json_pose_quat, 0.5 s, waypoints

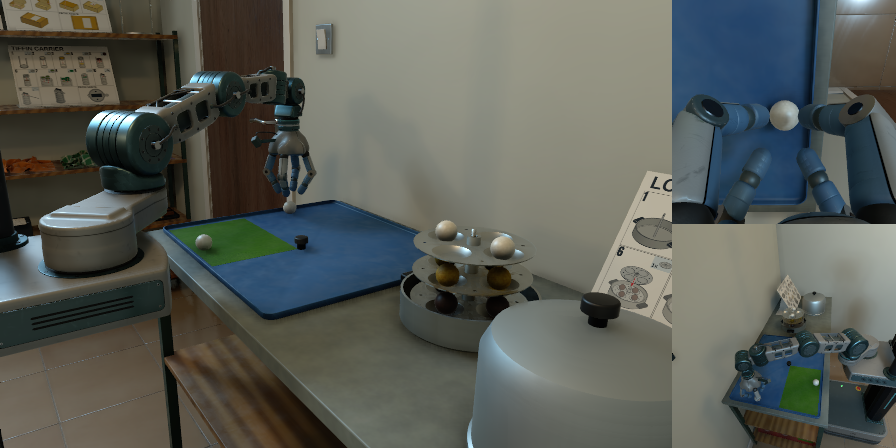R 641 389 897, 0 -1 -100, 72 69 -1, 44, tips 0 -32 158, 31 0 157, 0 31 157, -31 0 157. Base. Camera -79 -905 1243, 54 79 -29, 83 -56 1
{"arm": {"position": [0.641, 0.389, 0.897], "rotation": [0.001, -0.393, -0.920, 0.004], "gripper": 0.044, "thumb": [0.000, -0.032, 0.158], "index": [0.031, 0.000, 0.157], "middle": [0.000, 0.031, 0.157], "ring": [-0.031, 0.000, 0.157]}, "base": [0.000, 0.000, 0.000]}

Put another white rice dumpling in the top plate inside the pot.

{"arm": {"position": [0.641, 0.389, 0.851], "rotation": [0.000, -0.390, -0.921, -0.002]}}
